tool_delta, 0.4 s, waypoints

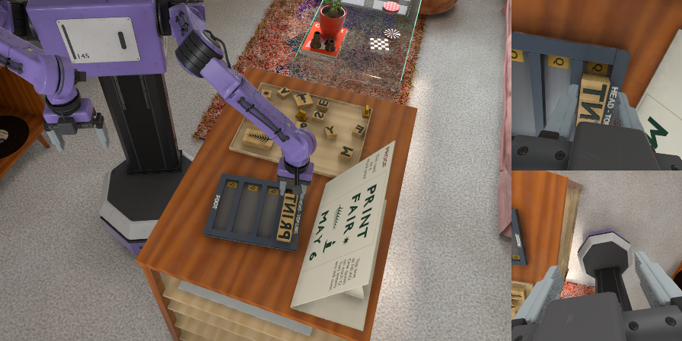R -401 816 707, 0 100 0, -100 0 -8, 94. L 121 1091 762, 0 100 0, 98 0 -22, 47. Base. Camera 1156, 1 79 61, 100 -1 0

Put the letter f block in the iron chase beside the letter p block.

R500500500 L576538482500500550505 B500500500
